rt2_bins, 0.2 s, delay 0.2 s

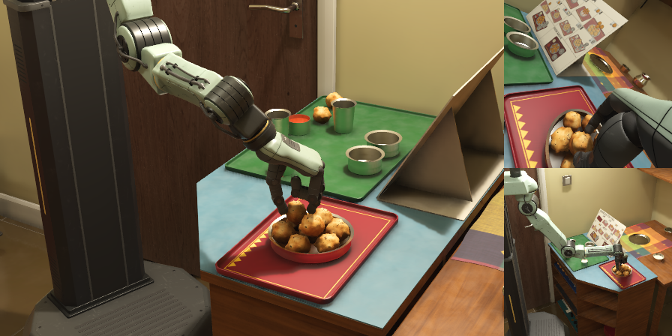R 707 61 80, 0 0 -100, 59 81 0, 20, tips 20 28 149, 20 82 150, 9 53 81, -13 50 73. Camera 1797 -844 861, -72 53 -44, 60 80 -3

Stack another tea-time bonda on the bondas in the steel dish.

0 128 128 129 128 128 128 206 128 128 128 128 128 128 128 128 128 128 128 128
